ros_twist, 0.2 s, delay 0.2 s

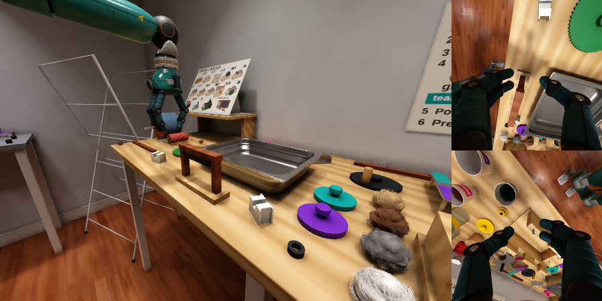R 382 -328 1063, 12 5 -99, -76 64 -6, 41, tips 0 -30 146, 12 28 146, -12 28 146. L 389 519 1010, -3 -2 -100, 97 23 -4, 42, tips 0 30 145, 12 -29 146, -12 -29 146. Base. Head 46 17. Camera 173 67 1081, 66 69 -30, 72 -70 0

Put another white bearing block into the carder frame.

right_twist: {linear: {x: 0.000, y: 0.000, z: 0.000}, angular: {x: 0.00, y: 0.00, z: 0.00}}
right_gripper: {position: 0.041}
right_thumb: {thumb_x: 0.000, thumb_y: 0.000, thumb_z: 0.000}
right_index: {index_x: 0.000, index_y: 0.000, index_z: 0.000}
right_middle: {middle_x: 0.000, middle_y: 0.000, middle_z: 0.000}
left_twist: {linear: {x: -0.002, y: 0.205, z: -0.044}, angular: {x: 0.00, y: -0.02, z: 0.08}}
left_gripper: {position: 0.042}
left_thumb: {thumb_x: 0.000, thumb_y: 0.000, thumb_z: 0.000}
left_index: {index_x: 0.000, index_y: 0.000, index_z: 0.000}
left_middle: {middle_x: 0.000, middle_y: 0.000, middle_z: 0.000}
cmd_vel: {linear: {x: 0.000, y: 0.000}, angular: {z: 0.00}}
head: {pan: 0.00, tilt: 0.00}
